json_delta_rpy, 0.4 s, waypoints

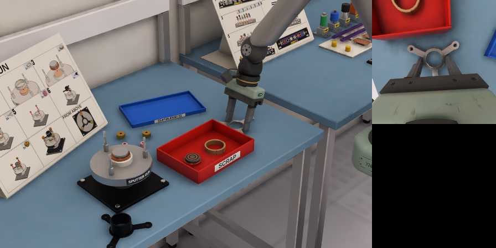R 274 -389 875, 27 0 -96, 0 -100 0, 58. Base. Camera 1445 669 1810, -58 -63 -51, -73 68 -2

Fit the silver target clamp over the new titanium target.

{"arm": {"position": {"x": -0.3, "y": 0.2, "z": 10.5}, "grip": 0.44}}
